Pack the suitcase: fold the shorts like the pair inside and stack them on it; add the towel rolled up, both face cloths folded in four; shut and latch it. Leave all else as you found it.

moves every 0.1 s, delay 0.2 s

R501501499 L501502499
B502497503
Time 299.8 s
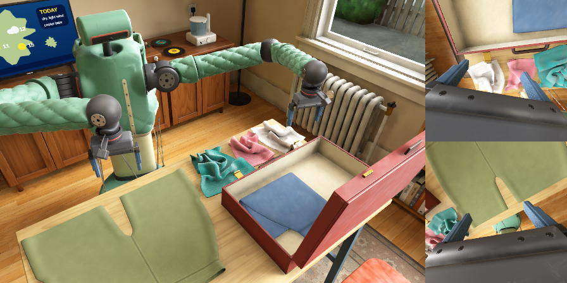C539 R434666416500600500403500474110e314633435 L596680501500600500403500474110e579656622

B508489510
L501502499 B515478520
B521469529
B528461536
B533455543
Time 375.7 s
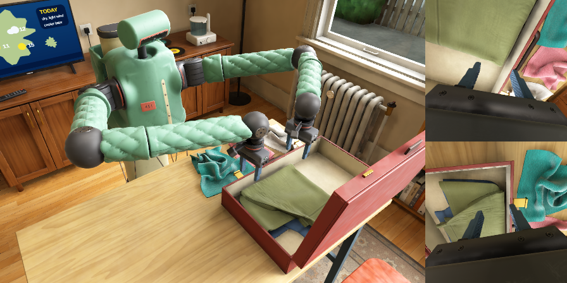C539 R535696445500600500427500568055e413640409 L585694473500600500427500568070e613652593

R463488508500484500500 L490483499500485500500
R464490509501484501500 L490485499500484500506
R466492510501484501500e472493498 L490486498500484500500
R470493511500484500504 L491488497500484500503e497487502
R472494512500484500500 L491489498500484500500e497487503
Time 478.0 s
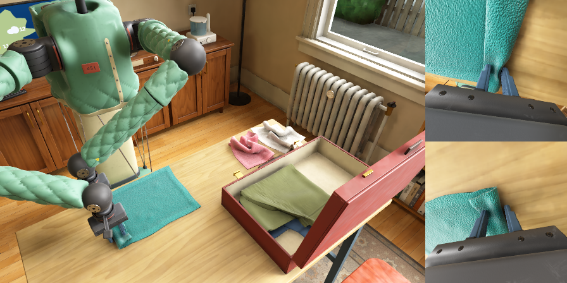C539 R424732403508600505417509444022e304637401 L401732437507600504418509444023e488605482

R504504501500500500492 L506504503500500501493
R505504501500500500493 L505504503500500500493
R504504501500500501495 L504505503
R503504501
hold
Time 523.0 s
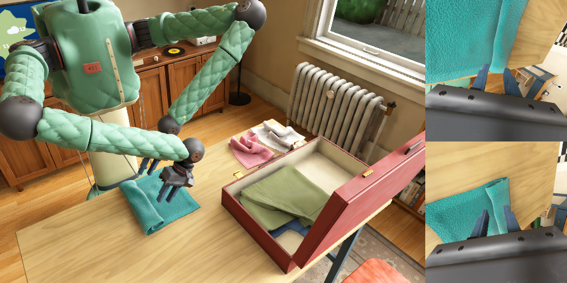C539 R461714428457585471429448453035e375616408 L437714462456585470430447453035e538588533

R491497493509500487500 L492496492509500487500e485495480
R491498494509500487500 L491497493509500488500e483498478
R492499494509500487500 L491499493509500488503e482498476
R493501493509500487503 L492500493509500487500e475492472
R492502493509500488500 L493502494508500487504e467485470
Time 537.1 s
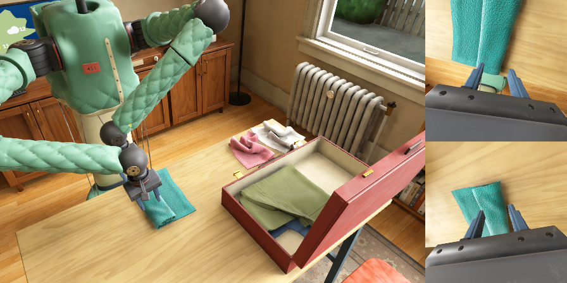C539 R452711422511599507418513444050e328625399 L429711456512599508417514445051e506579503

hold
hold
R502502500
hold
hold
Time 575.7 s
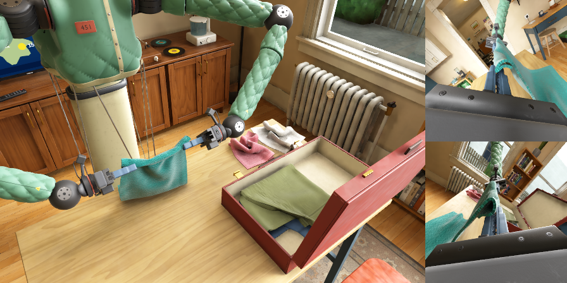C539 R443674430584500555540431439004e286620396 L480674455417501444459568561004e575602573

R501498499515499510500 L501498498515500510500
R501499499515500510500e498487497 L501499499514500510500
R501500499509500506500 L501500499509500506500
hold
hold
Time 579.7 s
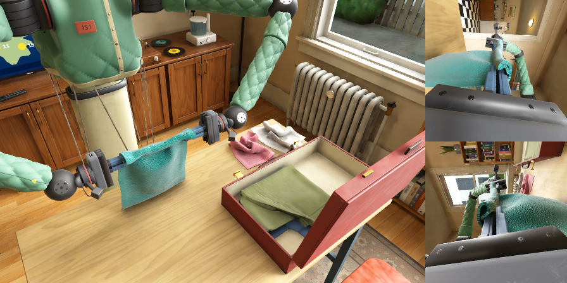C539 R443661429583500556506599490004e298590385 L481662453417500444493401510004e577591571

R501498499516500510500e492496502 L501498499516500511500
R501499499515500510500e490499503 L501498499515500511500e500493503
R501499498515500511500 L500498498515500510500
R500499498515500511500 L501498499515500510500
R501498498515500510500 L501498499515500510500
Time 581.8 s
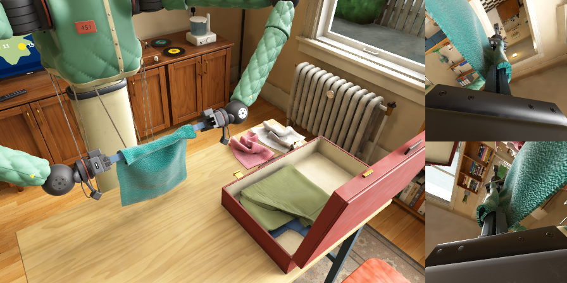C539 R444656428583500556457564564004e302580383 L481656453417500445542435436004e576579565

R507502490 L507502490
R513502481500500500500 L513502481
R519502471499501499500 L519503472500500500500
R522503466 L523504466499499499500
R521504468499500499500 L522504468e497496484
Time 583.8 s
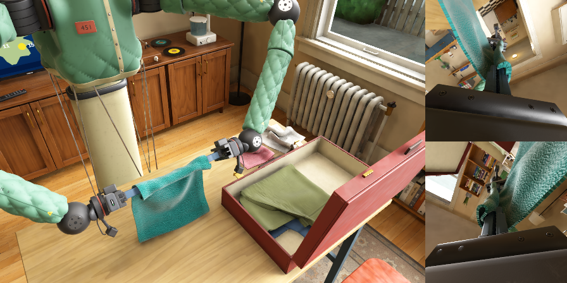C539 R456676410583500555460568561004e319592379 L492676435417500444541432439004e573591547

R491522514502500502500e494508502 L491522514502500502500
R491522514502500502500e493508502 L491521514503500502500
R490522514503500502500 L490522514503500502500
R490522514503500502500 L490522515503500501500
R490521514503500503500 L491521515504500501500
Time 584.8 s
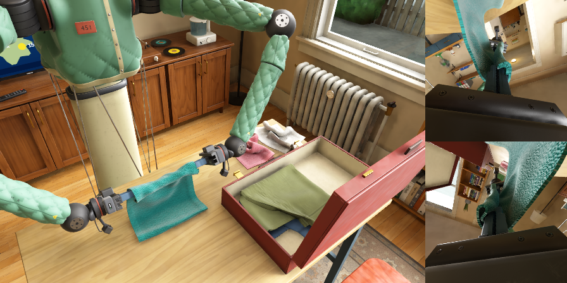C539 R445698427583503555454558567004e317605381 L481698452417503444545442432004e572603550

R489520515503500506500 L489519516506500501500
R489520516503500507500 L490520516507500500500
R489520516503501508500e494500501 L490520516509500500500
R489519517503501510500 L489519517510499499500
R489519517503501510500 L488518517511499499500e501499505
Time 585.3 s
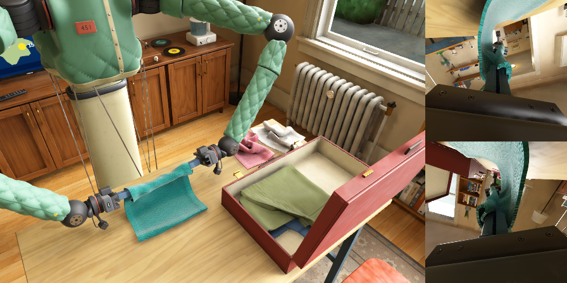C539 R438708437583509555448549571004e317608382 L475708462417509444545452425004e571607551

R488519517503501510500 L489518517511499499500e501498504
R488518517503501510500 L488518517511499499500e501500505
R489517516503501511500 L488518518511499499500e501501506
R488518517504502512500 L488518518512498500500e501502507
R488518517505503512500 L489517517513497500500
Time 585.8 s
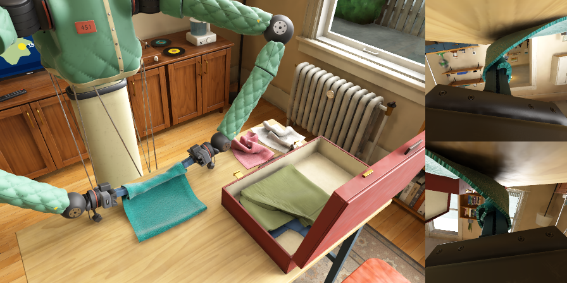C539 R432717447582522554442534574004e316610383 L468717472419522446546467418004e571608551

R489516516506503512500 L489516516514497501500
R489515515507503513500 L490516516514497501500
R491514513507504512500 L492514513514496502500
R493513511507504511500 L493512511513496503500
R494510507506503508500 L495510508510497503500
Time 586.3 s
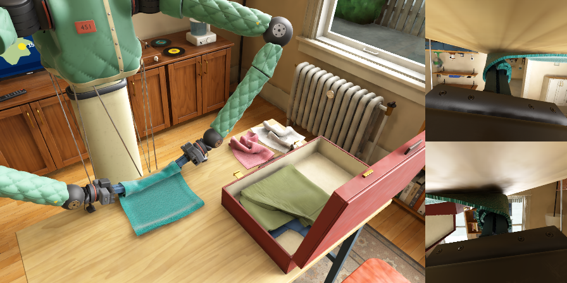C539 R426725456579534552442511581004e316612383 L462725481422534448552490415004e571610551

R496508504505503506500 L497508505507497502500
R499505502 L499505502504498501500
R500502500
hold
R500502499501500501500
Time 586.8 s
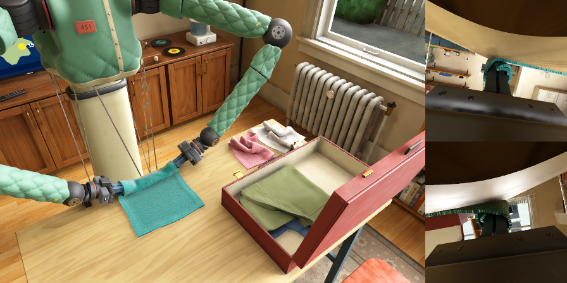C539 R424728458577537551445501583003e316613383 L460728483423537448556500417004e571611551

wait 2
R500501499500500500500
hold
R500502499500500500510
R500502499500500500503
R500502499499500500505
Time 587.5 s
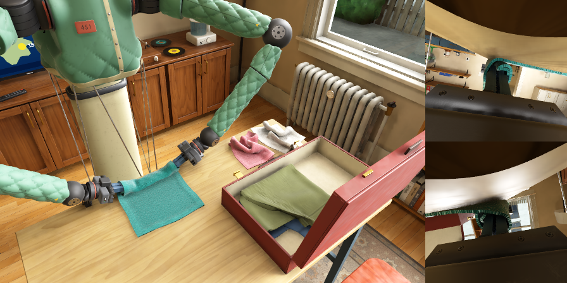C539 R424728458577537551445500583003e316613383 L460728483423537448556500417004e571611551

hold
R500501499500499499507
R500501499500499499500
hold
hold
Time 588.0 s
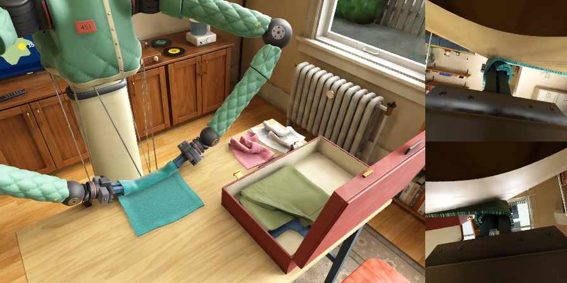C539 R424728458577537552444502583011e316613383 L460728483423537448556500417004e571611551

hold
hold
R500501498
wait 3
R498502498
R496502497499500500500
R493502495
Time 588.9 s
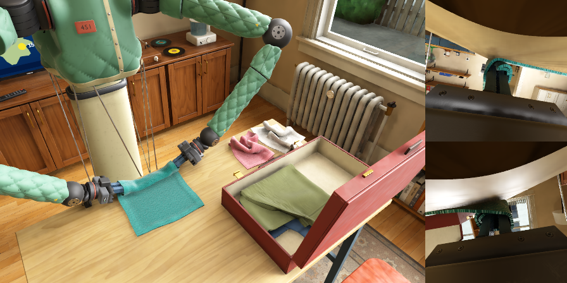C539 R423728458577537552444502583011e316612383 L460728483423537448556500417004e571611551

R491501494
R491501493
R491501493499500500500
R491501492
R491501492499499500500
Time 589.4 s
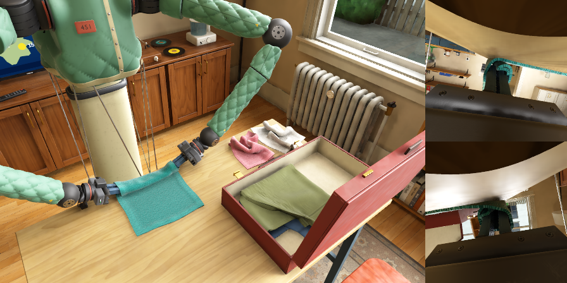C539 R419728456577537551444503583011e313610383 L460728483423537448556500417004e571611551

R490501492
R491500492
R492500493499500499500
R492500493
R492500494499500499500
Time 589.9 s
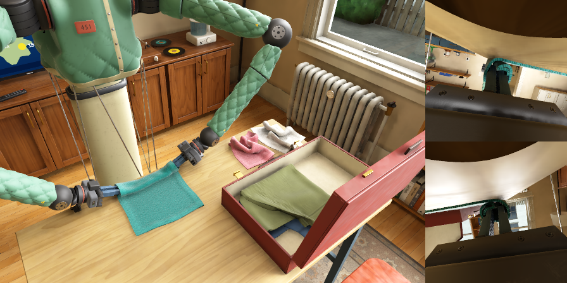C539 R414727452577538551443504582011e310606383 L460728483423537448556500417004e571611551

R493500494498500499500e479496504
R495500495e480499505
R497501496
R499501498
R500502499500500500500
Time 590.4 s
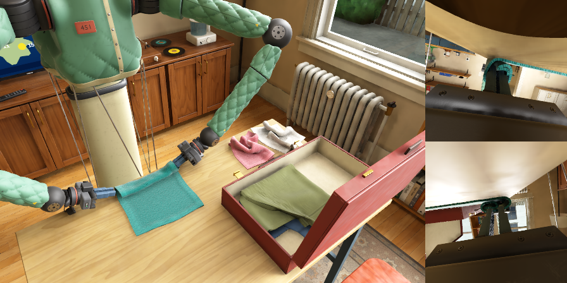C539 R410726449578538550443508582011e305605384 L460728483423537448556500417004e571611551

hold
hold
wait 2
R501494497498499499500
R502486494496498497503
R502483492493496495500e481486503
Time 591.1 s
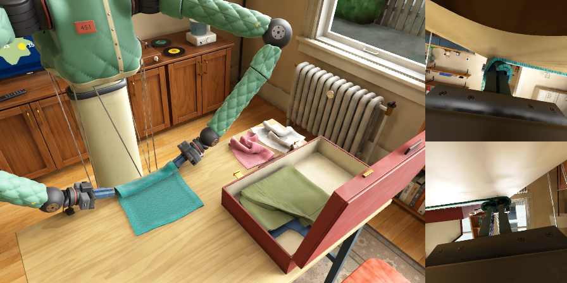C539 R410726449578538550443508582011e305604384 L460728483423537448556500417004e571611551

R502484491491494494505e481488504
R502486492489493493500
R502486493487493491500
R502487494483491488500
R502488494478489485504
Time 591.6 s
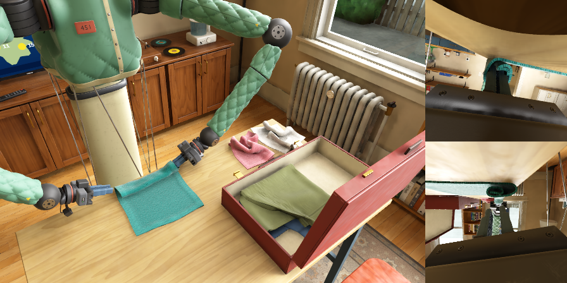C539 R410716445577538551438528573016e299598385 L460728483423538448556500417004e571611551

R503489493475488483500
R502489493474487482500
R502489494472486481500
R502490495472486481504e472502512
R502490495471486481500e466509517
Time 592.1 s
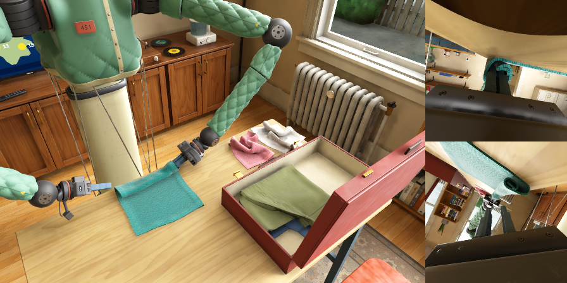C539 R411709442577538551441573535020e289597388 L460728483423538448556500417004e571611551

R502491495469485479500e467510517
R502494495468484478500e473510515
R502497495468484478503e478509513
R502500495466484477500e480508512
R502502496466484477500e481509512
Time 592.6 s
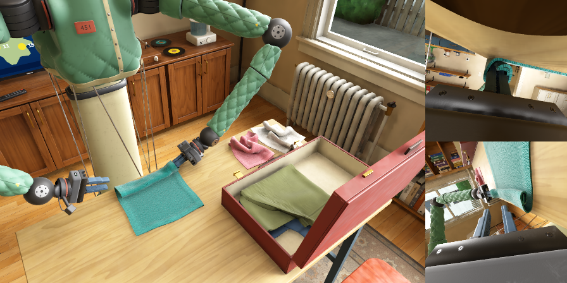C539 R412704440577538551474592471027e278602395 L460728483423538448556500417004e571611551

R502501496465483477500e481510513
R501501497464482476504e480511514
R501502498464482476500
R501502498464482476500
R501501498465482475500
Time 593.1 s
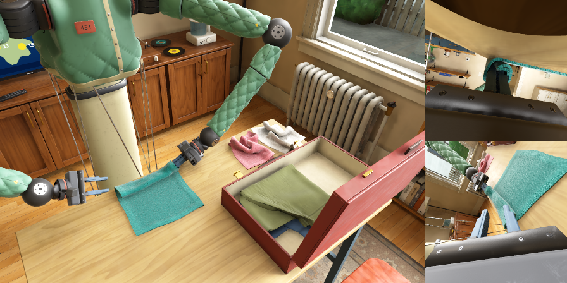C539 R412704438577538551528552419031e271609400 L460728483423538448556500417004e571611551

R501501498465483475504
R501502498464483475500
R501502499464483476500
R501502500464483476500e487504510
R501501500465483477504
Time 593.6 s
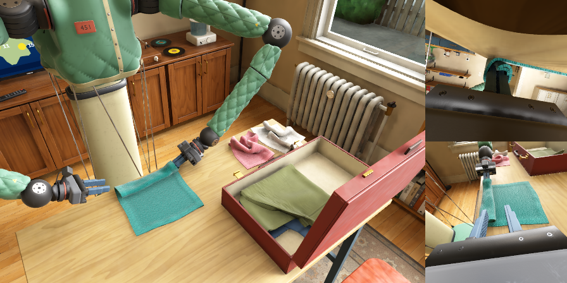C539 R412704437577537551562472427035e266616406 L460728483423538448556500417004e571611551

R501501500466483477500
R500502500467484478500
R500502500468485479500
R500502501470485479503
R500503501471485480500
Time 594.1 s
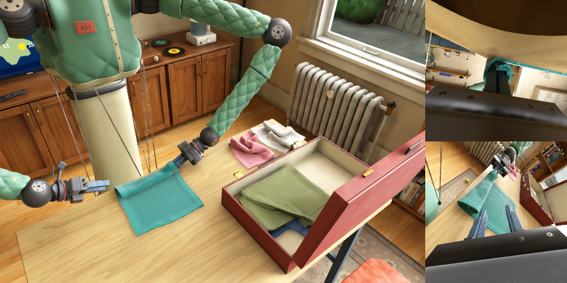C539 R411704437577538551551415486039e262621410 L460728483423538448556500417004e571611551

R500504501472487481500
R500505502474488482500
R500507502476488483504
R500508502477488485500
R500509502477489485500e493502507
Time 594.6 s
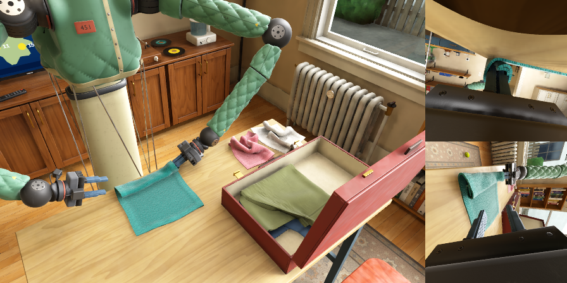C539 R410705438577538551515411543046e260627415 L460728483423538448556500417004e571611551

R500510502479490486500
R499510503480490487504
R499511502480490487500
R499511502482491488500
R500511503483492488500
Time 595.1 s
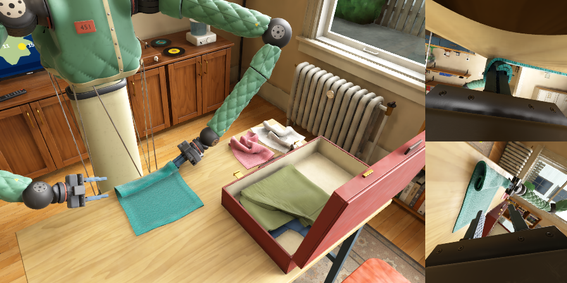C539 R409709440577538551481437575050e259631418 L460728483423538448556500417004e571611551

R500510503484492489500
R500507502490495493500
hold
hold
hold
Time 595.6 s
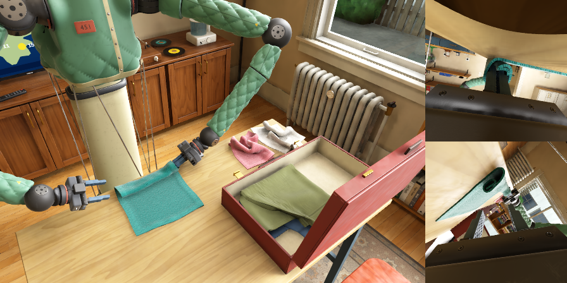C539 R409714441577537551462463585050e258635421 L460728483423538448556500417004e571611551

hold
hold
R502502500
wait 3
R501504500498499499500
R502508501495497498500
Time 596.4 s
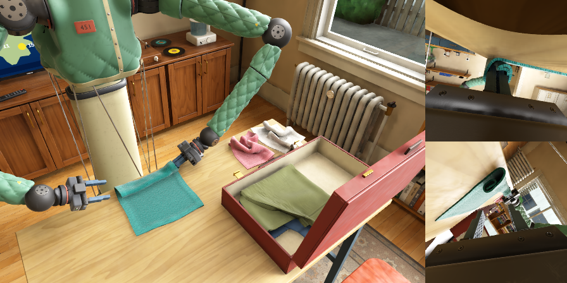C539 R409714441577537551462463585050e258636421 L460728483423538448556500417004e571611551

R502513503493496496500
R501516503491495494500
R501517503489495493500
R502516504489495494500
R502517503490495494500
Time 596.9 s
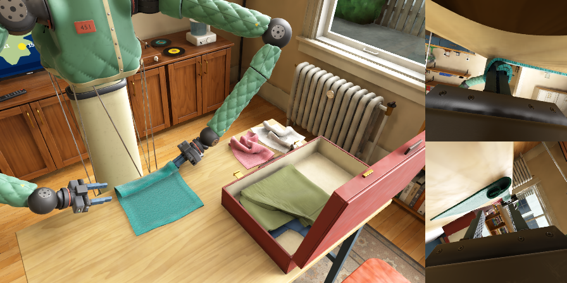C539 R409720442577538551453479586050e259640423 L460728483423538448556500417004e571611551

R501516502490495494500
R501514503492496495500
R501510502494497497500e497499502
R501506501
R501503499499500500500
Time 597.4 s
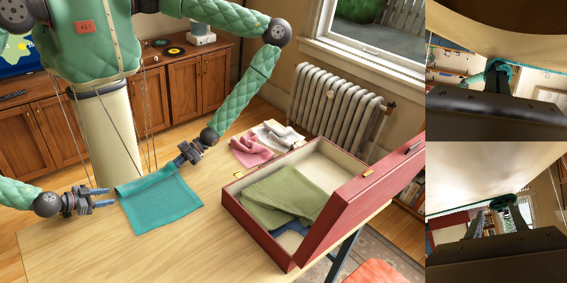C539 R409727444576539551445499583050e260645425 L460728483423538448556500417004e571611551

hold
R501501500500500500500
R501501500
R502503500
R503505501499500501500
R504506503498500502500
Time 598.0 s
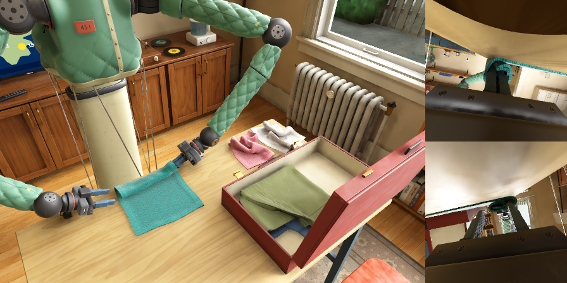C539 R410727444576539551445500583050e261646425 L460728483423538448556500417004e571611551

R505506503498500503500
R506506503498500503500
R506505503
R506503503499500502500
R507503504
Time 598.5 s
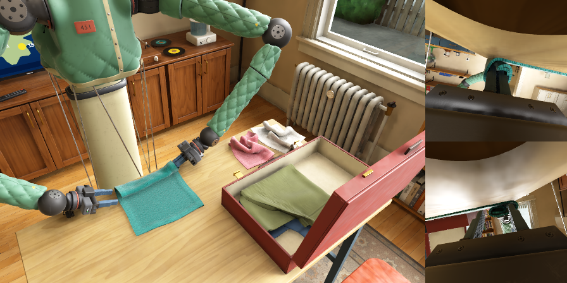C539 R412730446575544550445500583050e263646423 L460728483423538448556500417004e571611551

R507502504
R507502504
R507501504
R507501504
R507502504
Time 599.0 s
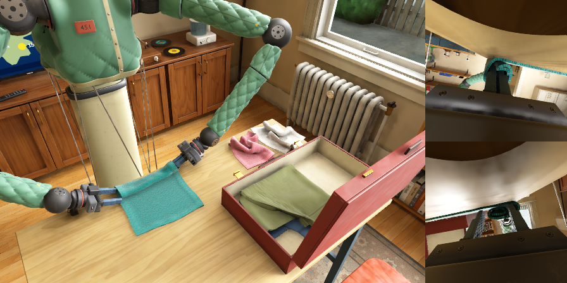C539 R415730448574545549445500583050e266647422 L460728483423538448556500417004e571611551

R507502504
R508501504500500499500
R508501503
R506502503501500499500
R504502502
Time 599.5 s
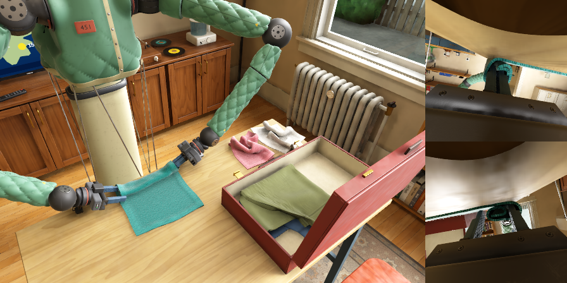C539 R419730451575545550444501583050e268649421 L460728483423538448556500417004e571611551

hold
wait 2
R502501500
R504502501
R505502502501500499500
R505502503
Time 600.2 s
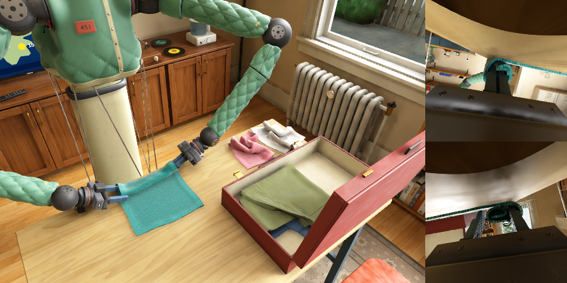C539 R420730452575544550444500583050e269650422 L460728483423538448556500417004e571611551

R505502504501500499500
R506501503
R506501503501500499500
R506501503
R504502503
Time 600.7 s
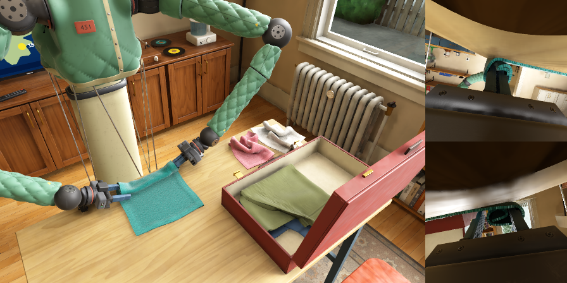C539 R422730453576541551444500583050e270653423 L460728483423538448556500417004e571611551

R503502502
R502502501
R501502500501500499500
hold
R501502499500500500500
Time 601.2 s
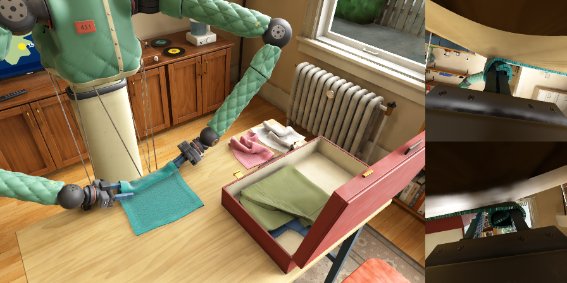C539 R424730455576541551444500583050e271654423 L460728483423537448556500417004e571611551

hold
hold
R500502500500500500496
R499502501
hold
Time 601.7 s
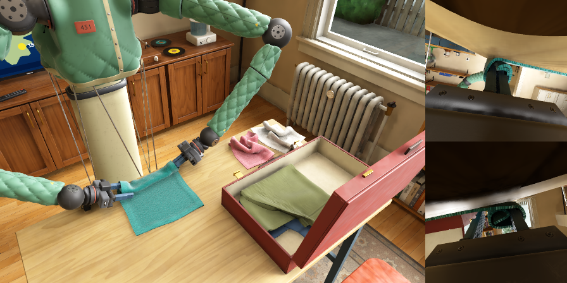C539 R424730455576540551444500583050e271654423 L460728483423537448556500417004e571611551

R500501500500500500496
hold
R501502500500500501496
hold
R501501499500500500496
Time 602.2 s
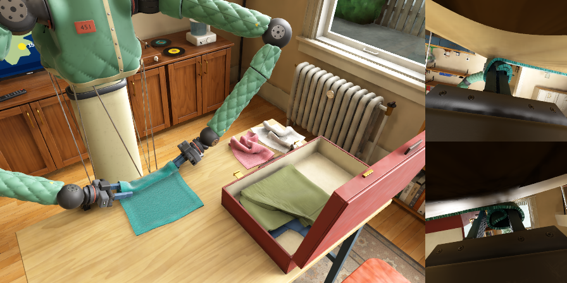C539 R424730455576540551444500583038e271654423 L460728483423538448556500417004e571611551

hold
R501502500500500500497
hold
hold
R500502499500500500496
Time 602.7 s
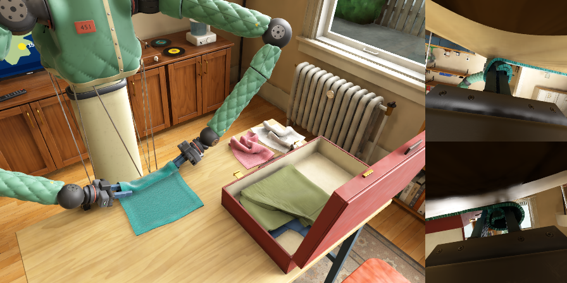C539 R424730455576540551444500583031e271654423 L460728483423538448556500417004e571611551

hold
R500502500500500500497
hold
hold
R501501499500500500496
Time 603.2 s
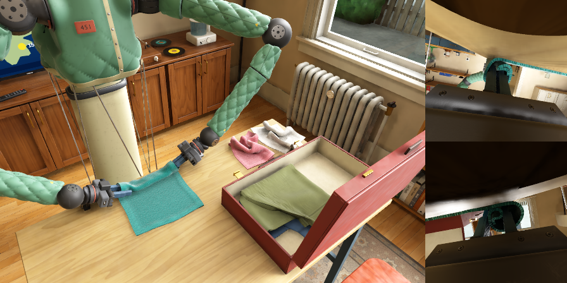C539 R423730455576540551444500583025e271654424 L460728483423537448556500417004e571611551

hold
R500502500500500500496
hold
hold
R501501499500500501496
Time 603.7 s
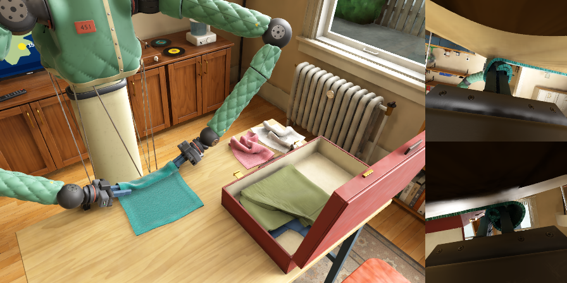C539 R423730456576540551444500583017e270654424 L460728483423537448556500417004e571611551

hold
R501502500500500500496
hold
R500502500
hold
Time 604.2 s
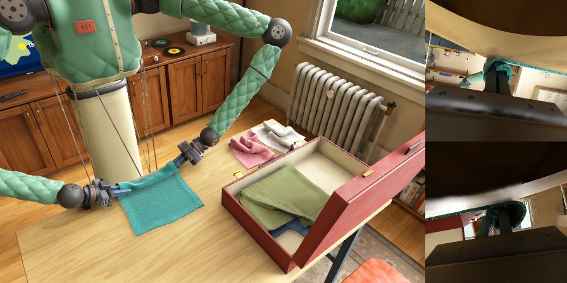C539 R423730456576540551445500583013e271654424 L460728483423537448556500417004e571611551

R500502500500500500497
hold
R501501500500500500497
hold
hold
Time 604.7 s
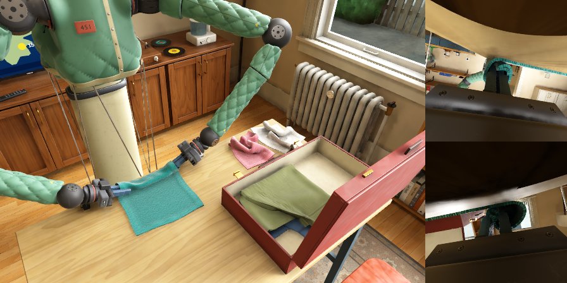C539 R423730456576540551445500583012e270654424 L460728483423537448556500417004e571611551

hold
L502502499500500500510
L502502499500501500505
hold
L501502499499500499497
L502502499499500499504
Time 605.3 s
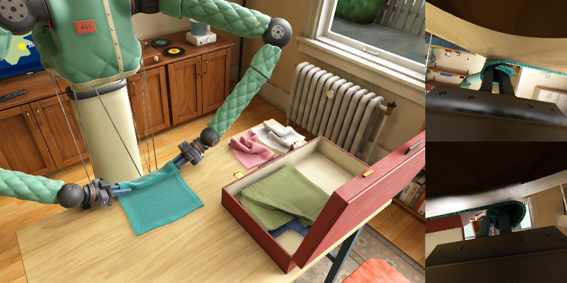C539 R423730456576540551445500583012e270654424 L460728483423537449555500416007e570611550

hold
hold
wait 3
L503502501499501500500
L505502502498501499500
L507501504498501499500
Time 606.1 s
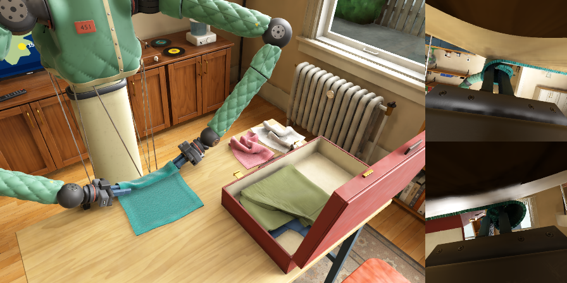C539 R423730456576540551445500583012e270654424 L461728483423538449555499416011e571611550

L509501506498501499500
L510501506
L510501505499500499500
R500502499 L510501505499500499500
L510501506499501499500
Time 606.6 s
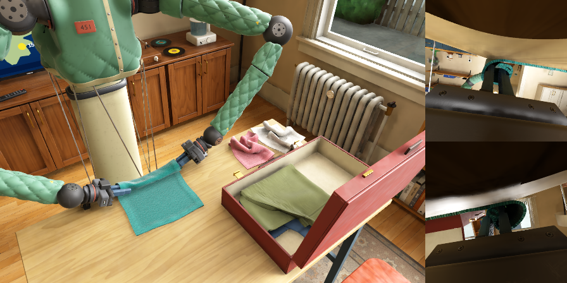C539 R423730456576540551445500583012e270654424 L465728486423537449554495416011e572608554

L510501506498501499500
L510501505e504497520
L510500506499501500500e504497522
L510500505499501499500e504496521
L511500505e504495521
